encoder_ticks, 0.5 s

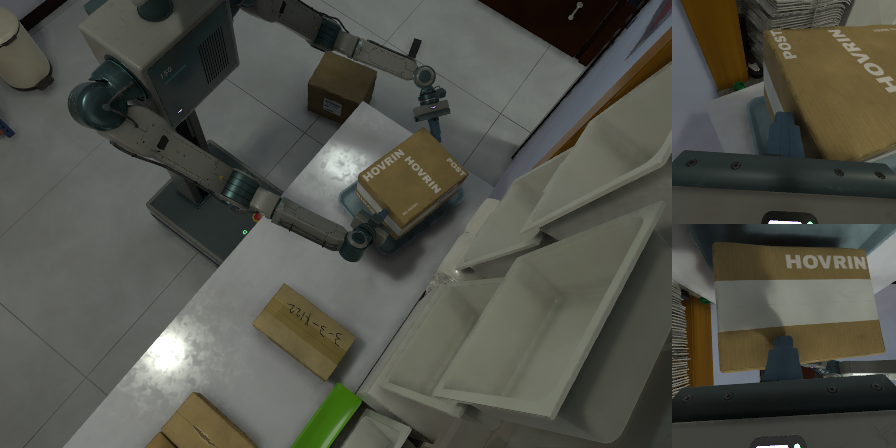R joints 41 -16 42 48 -76 91, 698 136 180, 1 86 -50, -100 1 1, 0. L joints 17 35 67 89 -53 110, 690 468 184, 72 -51 -48, -58 -81 -1, 0. Torso joints 880. Camera 834 -462 1614, -15 31 -94, 80 59 7
2516,1864,2521,2598,1184,3089,0,2246,2452,2806,3064,1442,3298,0,880

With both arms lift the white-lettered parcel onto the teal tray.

2528,1863,2463,2624,1212,3044,0,2249,2431,2783,3074,1439,3265,0,880
